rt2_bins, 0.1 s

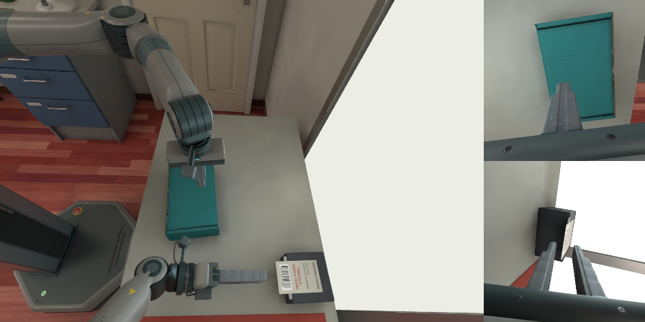R 845 -208 87, 98 2 -20, 20 1 98, 28. L 683 30 150, 0 0 -100, -99 -12 0, 0. Base. Camera 751 -270 713, 7 55 -83, 100 -2 8

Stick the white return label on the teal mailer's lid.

0 128 128 128 128 128 128 199 128 128 128 128 128 128 255 133 129 128
